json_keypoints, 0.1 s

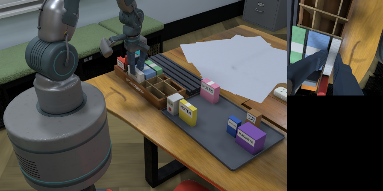R 419 -20 849, -1 1 -100, -93 36 1, 20. Base. Camera -513 -756 1556, 66 48 -58, 57 -82 -3
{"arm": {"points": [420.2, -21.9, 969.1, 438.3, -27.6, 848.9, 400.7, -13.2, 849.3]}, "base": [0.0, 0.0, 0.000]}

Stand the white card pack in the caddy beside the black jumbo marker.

{"arm": {"points": [420.1, -22.3, 969.0, 445.1, -30.7, 848.8, 393.6, -10.8, 849.3]}, "base": [0.1, -0.1, 0.000]}
